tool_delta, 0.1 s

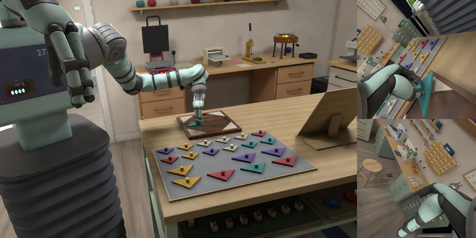R -138 79 310, -1 100 0, 64 0 -77, 81, tips 13 -10 103, 18 89 104, 3 90 105. L 56 453 1053, 0 100 0, -1 0 100, 4, tips 13 -31 104, 20 -49 105, 5 -47 105. Base. Camera 522, -2 39 92, 100 6 0

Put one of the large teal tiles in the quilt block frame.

R500500500 L508556501500500487496t500496499i499502499m500501499 B500500500
